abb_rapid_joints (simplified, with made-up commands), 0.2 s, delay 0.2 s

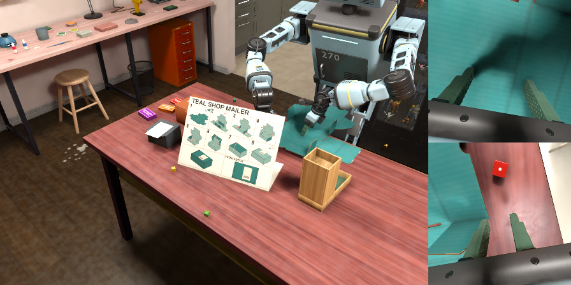R joints 108 15 -102 61 90 -73 -44, 613 -116 49, 1 0 -100, 100 2 1, 32. L joints 110 21 -116 109 73 -48 4, 392 4 17, 0 -30 -95, -100 -1 0, 78. Torso joints 414. Base. Camera 1798 626 1006, -62 -53 -58, -64 77 -3
T_ROB_R: MoveAbsJ [107.9,15.1,-102.4,60.9,89.7,-72.8,-44.3], v10, fine, tool0;
T_ROB_R: g_MoveTo 32.2;
T_ROB_L: MoveAbsJ [110.0,20.8,-116.1,109.3,72.7,-48.0,4.5], v10, fine, tool0;
T_ROB_L: g_MoveTo 77.7;
Set_torso [413.6];
Set_base [0.0,0.0,0.0];

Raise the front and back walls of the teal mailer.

T_ROB_R: MoveAbsJ [112.0,20.9,-101.9,74.8,92.8,-77.8,-37.4], v300, fine, tool0;
T_ROB_R: g_MoveTo 54.9;
T_ROB_L: MoveAbsJ [108.9,20.4,-116.7,108.3,71.4,-47.4,5.1], v30, fine, tool0;
